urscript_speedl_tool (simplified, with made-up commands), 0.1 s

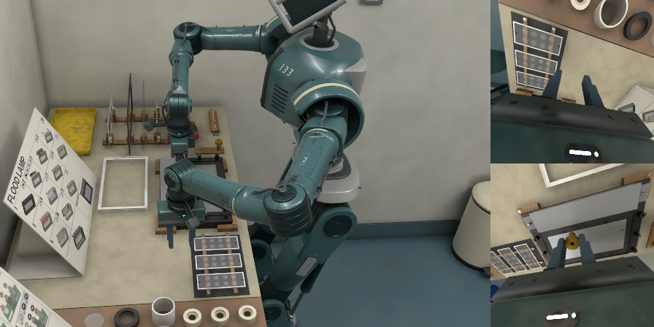R -129 986 1313, 0 100 1, -12 -1 99, 25. L -94 987 1002, 0 100 -1, -98 0 -19, 40. Base. Camera 1124, 4 59 81, 100 -7 0

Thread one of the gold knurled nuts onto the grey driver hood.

right: speedl(in_tool([0.068, -0.213, -0.006, 0.00, 0.00, 0.00]), a=5)
right: rq_move(224)
left: speedl(in_tool([0.041, 0.004, -0.013, 0.02, 0.00, -0.39]), a=5)
left: rq_move(163)
set_base([0.000, 0.000, 0.00])
